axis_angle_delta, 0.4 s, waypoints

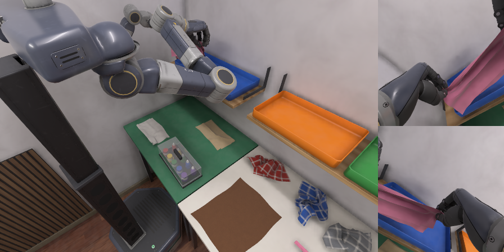R 539 -99 591, 43 -6 -90, 89 -12 43, 0, tips 14 38 124, 24 48 125, 3 48 126, -13 47 121, -28 49 109. L 582 108 561, 41 -12 -90, -87 24 -43, 0, tips 15 -31 123, 23 -44 124, 5 -45 124, -12 -47 122, -28 -49 109. Base. Camera -118 -653 915, 50 51 -69, 67 -74 -6

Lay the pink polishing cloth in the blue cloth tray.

right position: 3.0 -0.9 0.1; rotation: 0.30 0.95 -0.02 2.3; thumb: 0.3 2.0 -0.8; index: -0.3 -1.0 -0.5; middle: 0.1 -0.7 -0.4; ring: 0.0 0.0 0.0; little: 0.0 0.0 0.0
left position: 3.0 -0.9 0.0; rotation: 0.28 0.96 -0.03 2.1; thumb: 0.2 -1.6 -0.5; index: -0.4 0.9 -0.4; middle: 0.0 0.4 -0.2; ring: 0.0 0.0 0.0; little: 0.0 -0.1 0.0
base: 0.0 0.0 0.0
